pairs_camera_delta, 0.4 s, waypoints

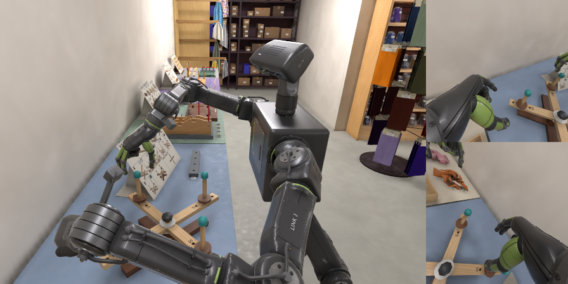R -244 82 891, -4 91 41, -90 15 -42, 70, tips 15 5 125, 23 90 126, 6 90 125, -10 40 66, -21 39 59. L -262 207 611, 8 48 87, 99 8 -13, 47, tips 15 -4 124, 15 -89 126, 6 -44 74, -10 -41 66, -21 -39 59. Base. Camera 772, 1 -91 -42

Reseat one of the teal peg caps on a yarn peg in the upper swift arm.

R: position x=+28 y=-61 z=+89 rotation rx=+0.3 ry=+5.4 rz=+1.5 grip=-1 thumb thumb_x=+0 thumb_y=+0 thumb_z=+0 index index_x=+0 index_y=+0 index_z=+0 middle middle_x=+0 middle_y=+0 middle_z=+0 little little_x=+0 little_y=+0 little_z=+0 | L: position x=+8 y=-8 z=-11 rotation rx=-2.2 ry=-0.1 rz=+0.2 grip=-1 thumb thumb_x=+0 thumb_y=+0 thumb_z=+0 index index_x=+0 index_y=+0 index_z=+0 middle middle_x=+0 middle_y=+0 middle_z=+0 ring ring_x=+0 ring_y=+0 ring_z=+0 little little_x=+0 little_y=+0 little_z=+0 | base forward=+0 left=+0 turn_left=+0.0
